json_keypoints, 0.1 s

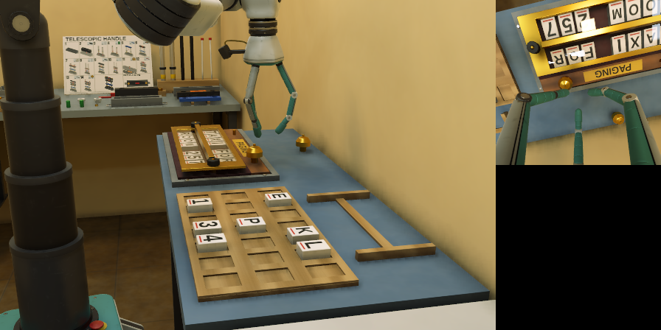R 476 -174 85, 4 2 -100, 79 61 4, 44, tips 0 -28 199, 25 15 199, -25 15 199. Base. Camera 25 -1263 360, 34 90 -29, 94 -35 0
{"arm": {"points": [471.8, -176.3, 205.0, 450.6, -193.5, 83.8, 501.5, -154.0, 86.4], "thumb": [0.0, -28.5, 199.2], "index": [24.9, 14.5, 199.1], "middle": [-24.6, 14.5, 199.2]}, "base": [0.0, 0.0, 0.000]}

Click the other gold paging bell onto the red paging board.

{"arm": {"points": [526.4, -141.7, 206.4, 501.7, -150.4, 84.9, 563.2, -130.1, 88.3], "thumb": [0.0, -28.0, 199.2], "index": [24.3, 14.0, 199.1], "middle": [-24.6, 14.7, 199.2]}}
